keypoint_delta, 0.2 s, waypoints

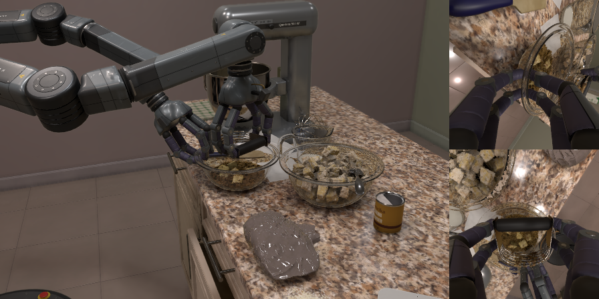R 32 453 1090, 3 100 -3, -75 0 -67, 98, tips 22 -60 176, 22 57 176, -22 58 176, -22 -59 176. L -80 524 1186, 62 75 -23, 70 -66 -26, 1, tips 22 12 175, 22 -8 175, -22 -8 175, -22 13 175. Camera 1509, -2 40 92, 100 4 0

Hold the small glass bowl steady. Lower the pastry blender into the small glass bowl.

R495510537486499495523499499t500520499i500470497m500470497r500532497 L499499500498501501505495499t500485493i500524487m500525486r500475488
